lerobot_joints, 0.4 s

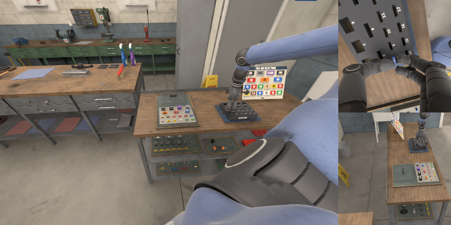R joints 20 114 -42 109 -66 15 -26, 405 -813 64, -4 0 -100, -57 82 2, 9, tips 0 -17 159, 15 15 160, -15 13 159. Torso joints 647. Base. Head -37 40. Camera 120 -61 612, 61 -46 -65, -61 -80 0
{"j1.pos": 19.8, "j2.pos": 114.3, "j3.pos": -42.2, "j4.pos": 108.6, "j5.pos": -65.8, "j6.pos": 15.1, "j7.pos": -26.4, "grip.pos": 6, "thumb_x.pos": 0.0, "thumb_y.pos": -17.1, "thumb_z.pos": 158.9, "index_x.pos": 15.2, "index_y.pos": 15.1, "index_z.pos": 160.3, "middle_x.pos": -15.2, "middle_y.pos": 12.8, "middle_z.pos": 159.0, "t1.pos": 646.6, "forward.pos": 0.0, "left.pos": 0.0, "turn_left.pos": 0.0, "pan.pos": -37.3, "tilt.pos": 40.1}

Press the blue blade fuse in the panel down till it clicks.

{"j1.pos": 19.9, "j2.pos": 114.5, "j3.pos": -42.1, "j4.pos": 108.7, "j5.pos": -65.9, "j6.pos": 15.3, "j7.pos": -26.4, "grip.pos": 8, "thumb_x.pos": 0.0, "thumb_y.pos": -17.6, "thumb_z.pos": 158.8, "index_x.pos": 15.2, "index_y.pos": 16.0, "index_z.pos": 160.3, "middle_x.pos": -15.2, "middle_y.pos": 15.9, "middle_z.pos": 159.5, "t1.pos": 646.7, "forward.pos": 0.0, "left.pos": 0.0, "turn_left.pos": 0.0, "pan.pos": -37.1, "tilt.pos": 40.1}
